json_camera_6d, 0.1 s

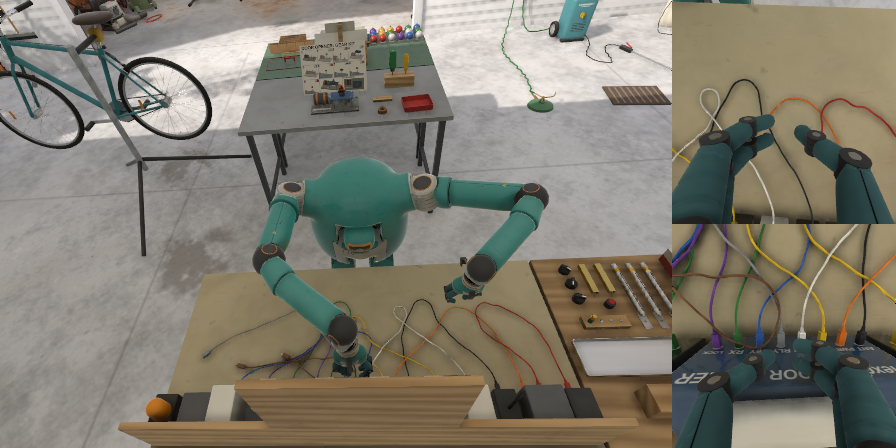R 53 420 1022, 16 71 69, 99 -13 -9, 19, tips 0 -18 145, 12 18 146, -12 17 146. L 394 232 1150, 5 49 87, 100 -3 -4, 22, tips 0 20 146, 12 -18 147, -12 -19 146. Base. Camera 2038, -10 -67 -74
{"right": {"position": [0.053, 0.420, 1.022], "rotation": [-0.031, -0.692, 0.721, 0.987, -0.135, -0.086], "gripper": 0.019, "thumb": [0.000, -0.018, 0.145], "index": [0.012, 0.018, 0.146], "middle": [-0.012, 0.017, 0.146]}, "left": {"position": [0.394, 0.232, 1.150], "rotation": [-0.002, -0.870, 0.493, 0.999, -0.026, -0.042], "gripper": 0.022, "thumb": [0.000, 0.020, 0.146], "index": [0.012, -0.018, 0.147], "middle": [-0.012, -0.019, 0.146]}, "base": [0.000, 0.000, 0.000]}

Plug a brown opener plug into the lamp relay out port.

{"right": {"position": [0.053, 0.419, 1.021], "rotation": [-0.032, -0.694, 0.720, 0.987, -0.135, -0.086], "gripper": 0.019, "thumb": [0.000, -0.018, 0.145], "index": [0.012, 0.019, 0.147], "middle": [-0.012, 0.017, 0.146]}, "left": {"position": [0.393, 0.232, 1.150], "rotation": [-0.002, -0.870, 0.492, 0.999, -0.026, -0.042], "gripper": 0.022, "thumb": [0.000, 0.020, 0.146], "index": [0.012, -0.018, 0.147], "middle": [-0.012, -0.018, 0.147]}, "base": [0.000, 0.000, 0.000]}
